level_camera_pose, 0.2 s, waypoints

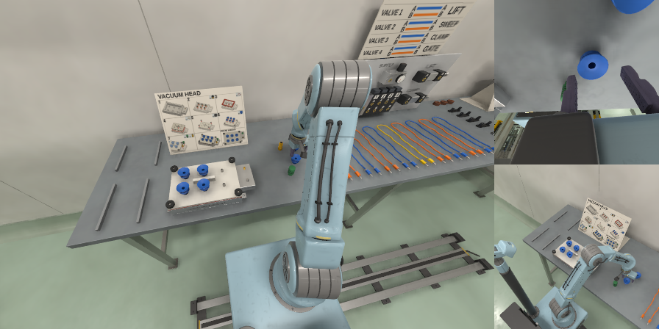R 218 556 558, -1 100 0, 94 1 33, 59. Base. Camera 624, 0 75 66, 100 0 0
R555639390499600500594501533059 B500500500

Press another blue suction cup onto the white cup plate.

R555640390499600501594500533059
